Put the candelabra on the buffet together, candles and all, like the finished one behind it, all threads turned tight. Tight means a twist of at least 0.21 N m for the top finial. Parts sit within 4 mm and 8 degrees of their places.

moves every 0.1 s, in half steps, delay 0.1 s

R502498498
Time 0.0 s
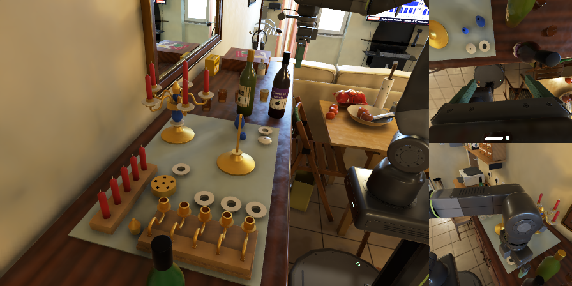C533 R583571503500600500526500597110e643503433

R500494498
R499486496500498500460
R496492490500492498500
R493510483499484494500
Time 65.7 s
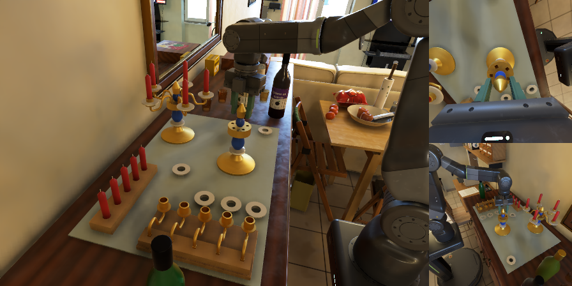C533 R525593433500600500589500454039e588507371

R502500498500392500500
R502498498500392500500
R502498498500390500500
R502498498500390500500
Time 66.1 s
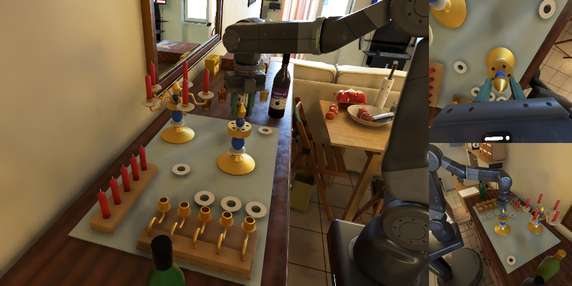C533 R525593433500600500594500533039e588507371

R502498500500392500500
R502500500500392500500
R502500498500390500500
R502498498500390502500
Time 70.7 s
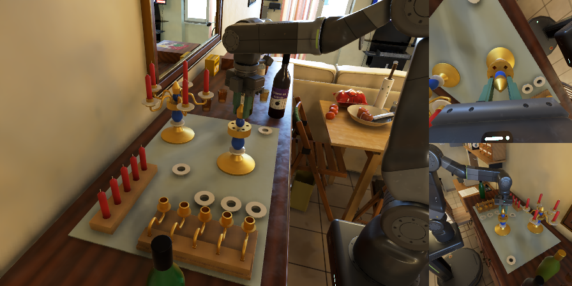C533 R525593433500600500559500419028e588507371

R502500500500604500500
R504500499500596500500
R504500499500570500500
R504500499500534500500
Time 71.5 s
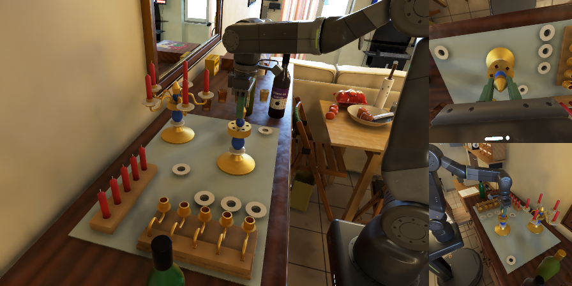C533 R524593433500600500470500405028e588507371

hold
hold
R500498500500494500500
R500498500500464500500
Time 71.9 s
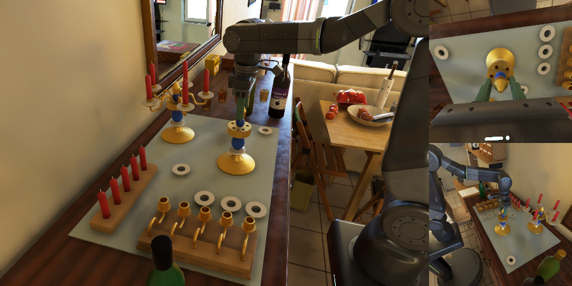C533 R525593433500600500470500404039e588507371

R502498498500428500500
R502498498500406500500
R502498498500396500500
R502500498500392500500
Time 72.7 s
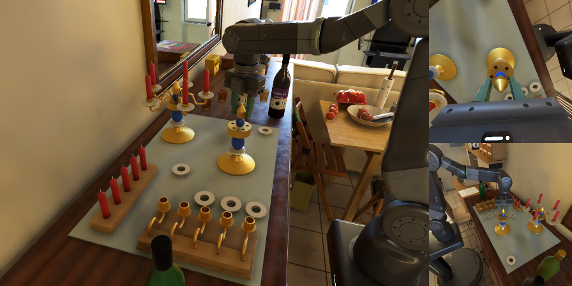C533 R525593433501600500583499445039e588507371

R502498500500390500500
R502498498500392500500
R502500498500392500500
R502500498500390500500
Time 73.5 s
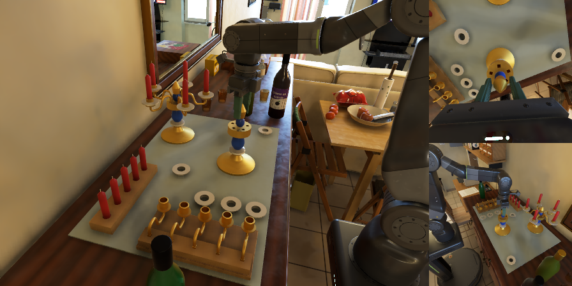C533 R525593433500600500557500582039e588507371

R502498498500390500500
R502498498500390500500
R502498498500390500500
R502500498500390500500
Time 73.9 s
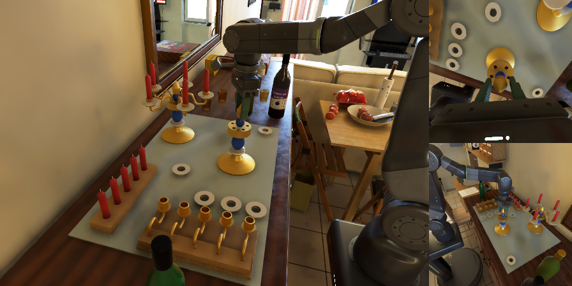C533 R525593433500600500478500598039e588507371

R500500500500392500500
R502498500500392500500
R502498498500392500500
R502498498500400502500
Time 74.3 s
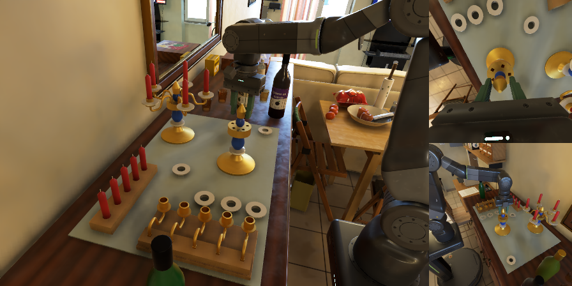C533 R525593433500600500409500541039e588507371

R502500498500414502500
R502498498500448500500
R502498498
hold
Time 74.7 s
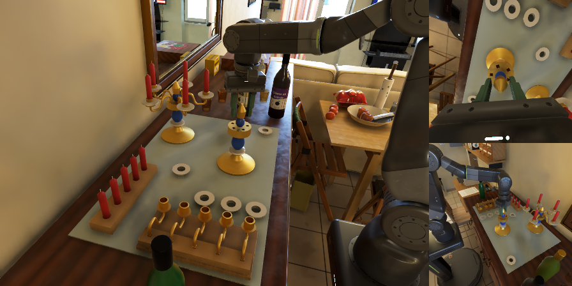C533 R525593433500600499402500482039e588507371

R502500500500500500481
hold
hold
R502498498
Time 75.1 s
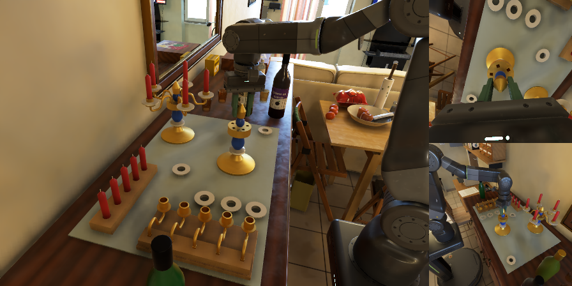C533 R525593433500600499402500481029e588507371

R502498498502506500500
R502498498502536500500
R502498498500572500500
R502498498500594500500
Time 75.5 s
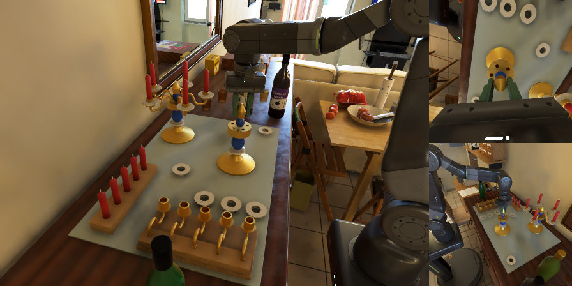C533 R525593433500600500400500500028e588507371

R502498498500604500500
R502498498500608500500
R502498498500610500500
R500498498500610500500
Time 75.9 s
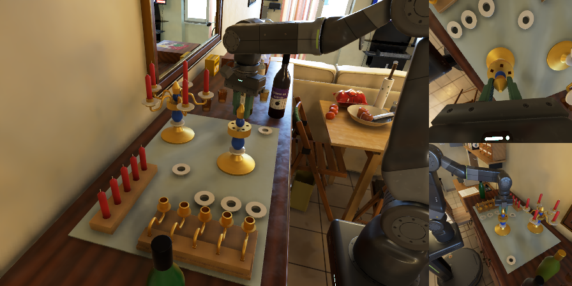C533 R525593433500600500422500563028e588507371

R500498498500608500500
R500498498500608500500
R500498498500610500500
R500498498500610500500
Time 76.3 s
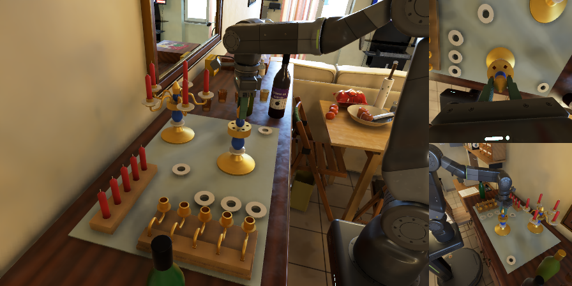C533 R525593433500600500503500600028e588507371

R500498500500610500500
R500498500500610500500
R500498500500610500500
R500498500500608500500
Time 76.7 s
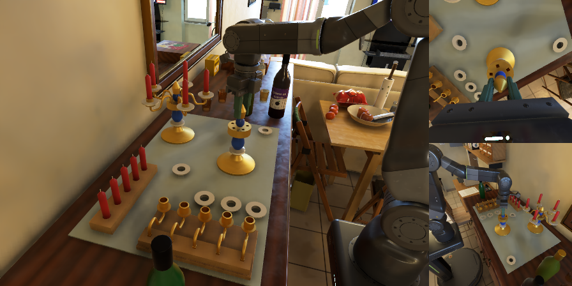C533 R525593433500600500576500565028e588507371

R500498500500608500500
R500498500500610500500
R502498500500610500500
R502498500500610500500
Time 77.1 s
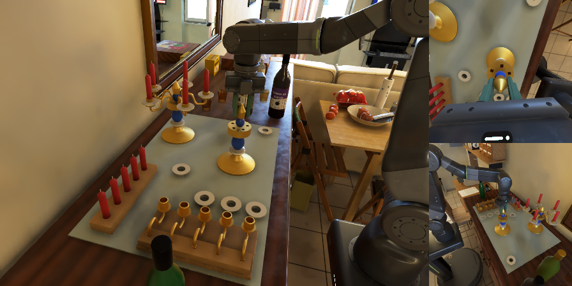C533 R525593433500600500599500489028e588507371

R502498500500610500500
R502498500500610500500
R502498500500610500500
R502498500500608500500
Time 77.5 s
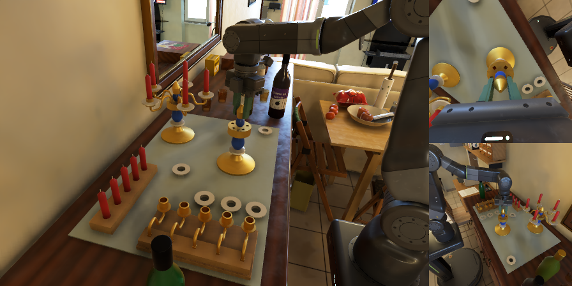C533 R525593433500600500559500419028e588507371

R502498500500608500500
R502498500500600500500
R504498499500586500500
R504498499500552500500
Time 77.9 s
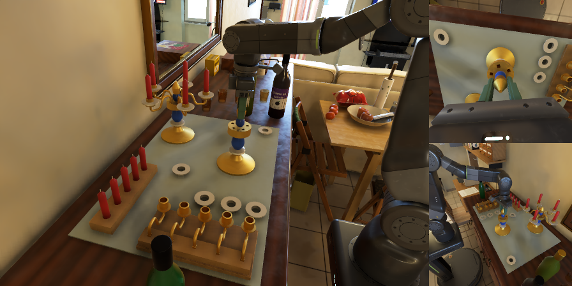C533 R524593433500600500486500401028e588507371

hold
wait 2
R504498497500500500511
hold
hold
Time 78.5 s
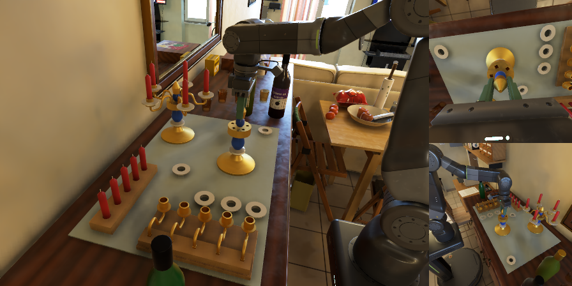C533 R524593433500600500471500404028e588507371

hold
hold
hold
R500498498500480500500
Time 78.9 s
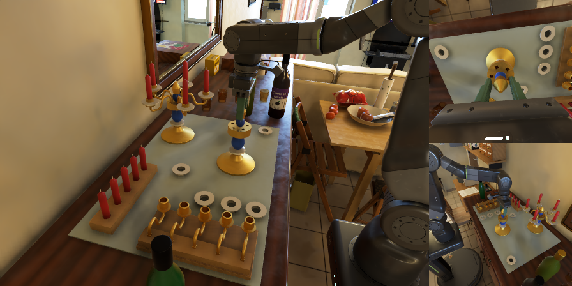C533 R525593433500600500471500404039e588507371

R500498498500444500500
R502500500500416500500
R502500500500400500500
R502498498500394500500
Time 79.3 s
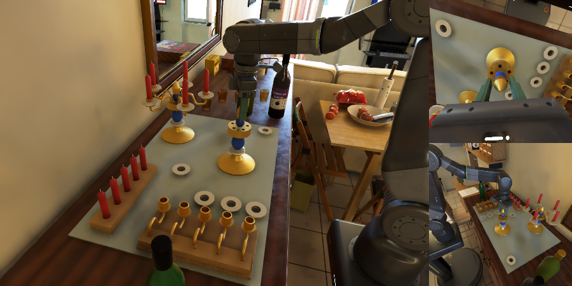C533 R525593433500600500517500401039e588507371

R502498498500392500500
R502498498500390500500
R502498498500390500500
R502498498500390500500
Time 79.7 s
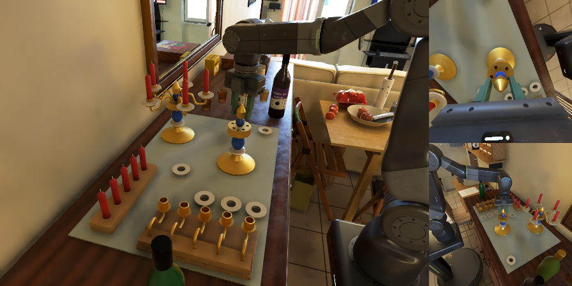C533 R525593433500600500584500445039e588507371

R502500500500392500500
R502500500500392500500
R502498498500390500500
R502498498500390500500
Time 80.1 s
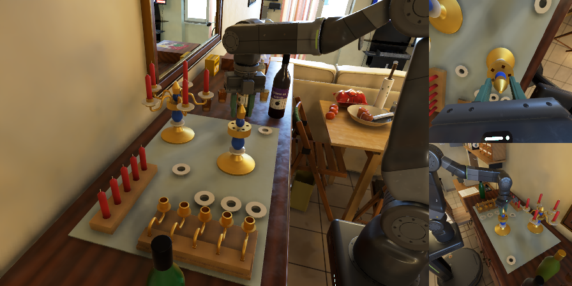C533 R525593433500600500597500524039e588507371

R502498498500392500500
R502498498500392500500
R502498498500390500500
R502500500500390500500
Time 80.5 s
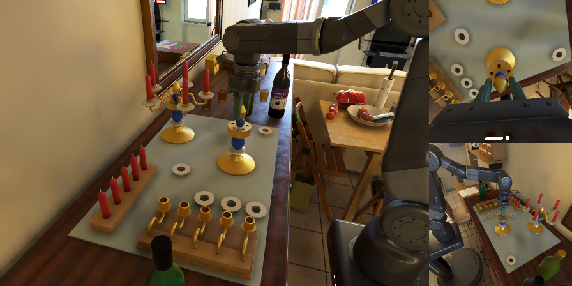C533 R525593433500600500549500587039e588507371

R502500500500392500500
R502498498500392502500
R502498498500390502500
R502498498502390500500
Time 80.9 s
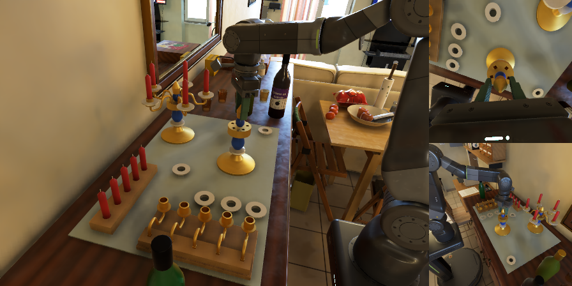C533 R525593433500600500469500595039e588507371

R502500498502392500500
R502500498500392500500
R502498500500390500500
R502498500500396500500
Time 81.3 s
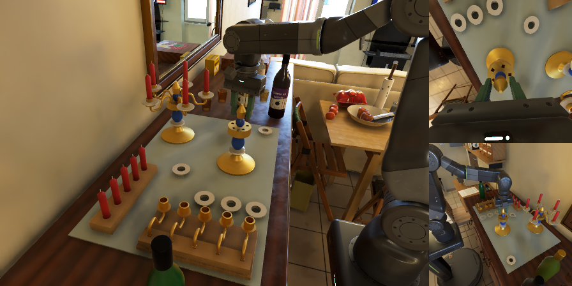C533 R525593433500600500409500542039e588507371

R502498498500404500500
R502498498500430500500
R502498498500468500500
hold
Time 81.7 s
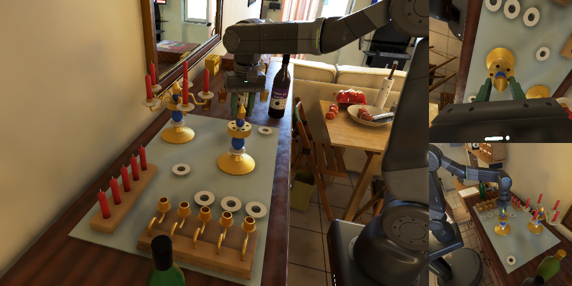C533 R525593433500600500401500485039e588507371

hold
R502500498500500500481
hold
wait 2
R502498500
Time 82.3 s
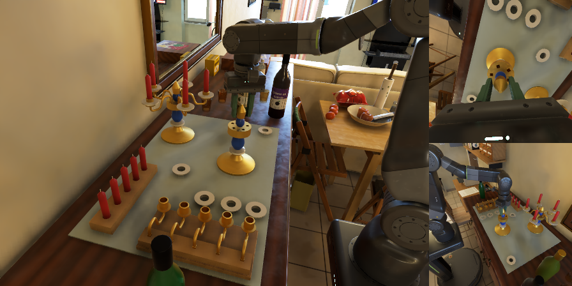C533 R525593433500600500402500482029e588507371

hold
R502498500500520502500
R502498500500554500500
R502498500500584500500
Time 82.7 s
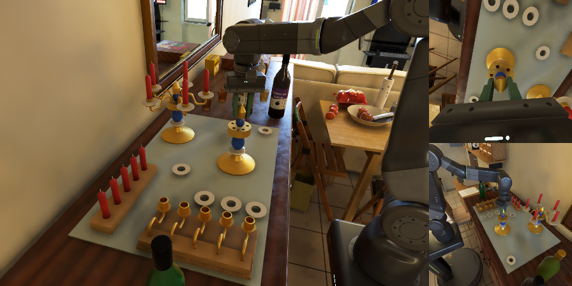C533 R525593433500600500400500493028e588507371

R502498500500600500500
R502498500502608500500
R502498500502610500500
R502498500500608500500
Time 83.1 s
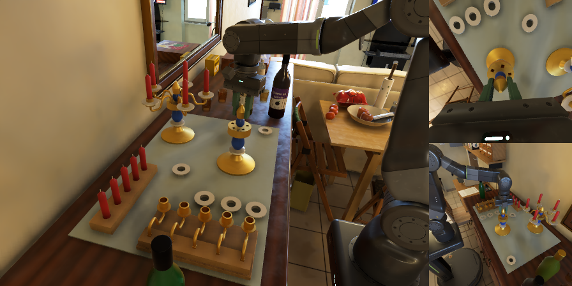C533 R525594433500600500423500564028e588507371

R502498500500608502500
R502498500500610500500
R502498500500610500500
R502498500500610500500
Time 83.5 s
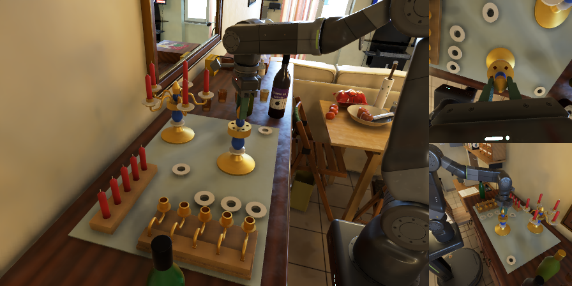C533 R525594433500600500494500600028e588507371

R502498500500610500500
R502498498500610500500
R502498498500608500500
R502498498500608500500
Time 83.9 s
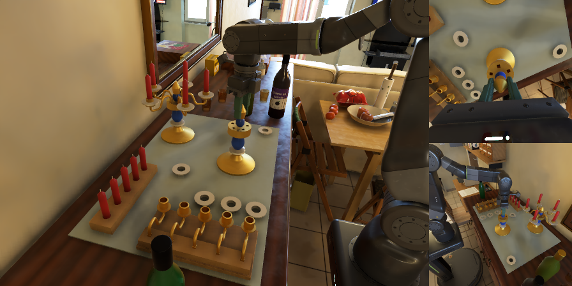C533 R525594433500600500569500572028e588507371

R502498498500610500500
R502498498500610500500
R502498498500610500500
R502498498500610500500
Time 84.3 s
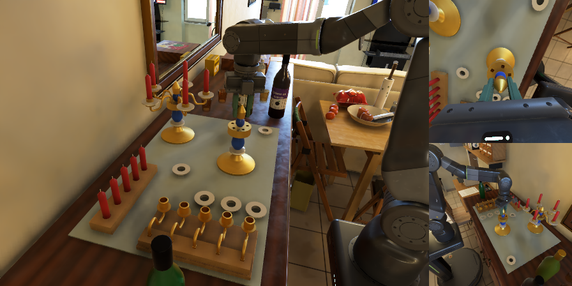C533 R525594433500600500600500498028e588507371

R502498498500608500500
R502498498500608500500
R502498498500610500500
R502498498500610500500
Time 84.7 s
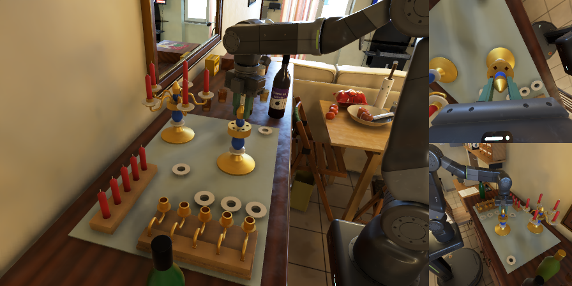C533 R525594433500600500567500426028e588507371

R502498498500610500500
R502498498500604500500
R502498498500596500500
R502498498500570500500
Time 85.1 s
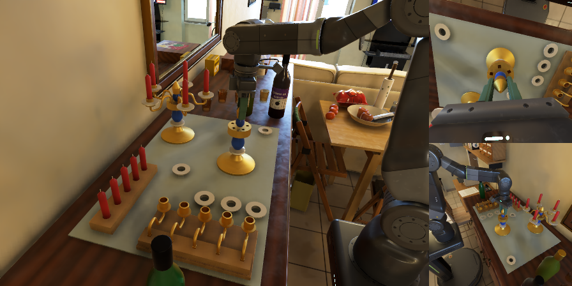C533 R525594433500600500502500400028e588507371

R502498498500532500500
R502498498500508500500
hold
hold
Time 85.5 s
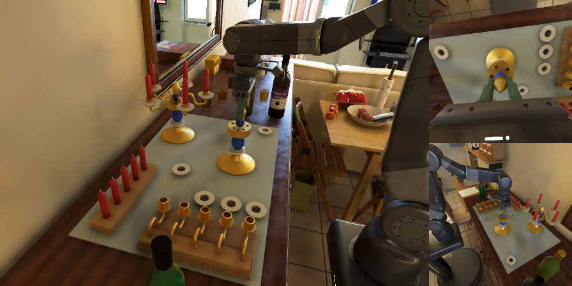C533 R525594433500600500471500404028e588507371

R502498498500500500511
hold
hold
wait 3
R502498500500480500500
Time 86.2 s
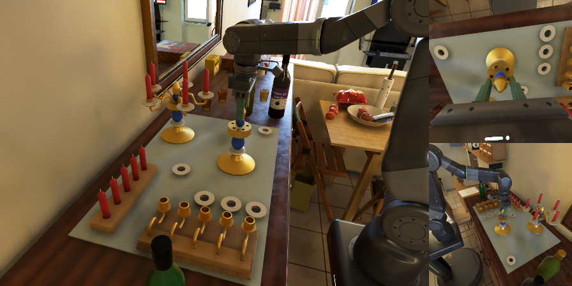C533 R525594433500600500471500404039e588507371

R502498500500446500500
R502500498500416500500
R502500498500400500500
R500498498500394500500
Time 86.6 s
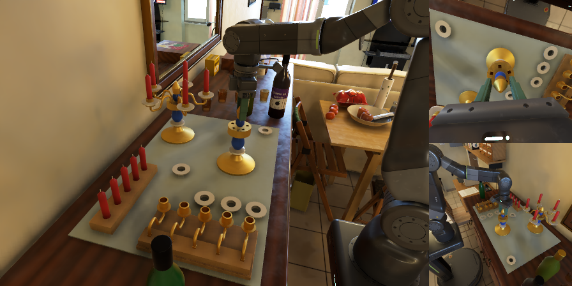C533 R525594433500600500516500401039e588507371

R500498500500390500500
R502498500500390500500
R504498497500392500500
R502498498500392500500
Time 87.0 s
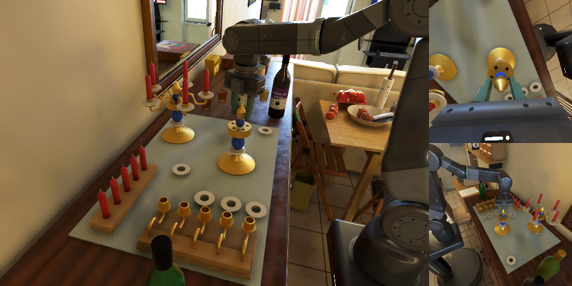C533 R525594433500600500583500445039e588507371

R502500498500390500500
R502500498500390500500
R502498498500390500500
R502498500500390500500
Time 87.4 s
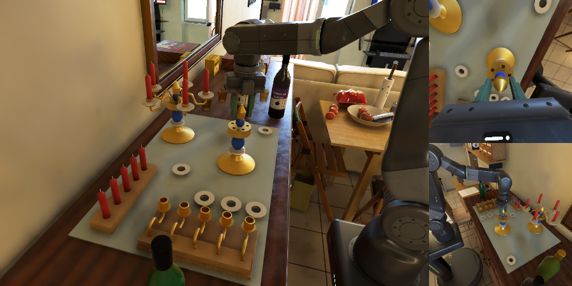C533 R525594433500600500597500524039e588507371

R502498500500392500500
R502498498500392500500
R502498498500390500500
R502500498500390500500
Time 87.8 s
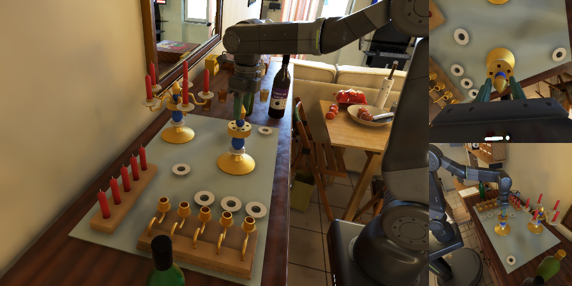C533 R525594433500600500558500582039e588507371

R502500498500392500500
R502498498500392500500
R502498500500390500500
R502498500500390500500
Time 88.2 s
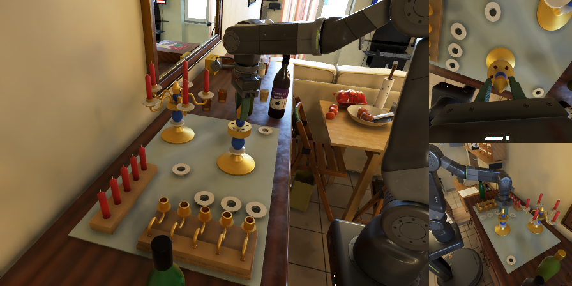C533 R525594433500600500479500598039e588507371

R502500498500390500500
R500498498500390502500
R502498498500392502500
R502498498502396500500
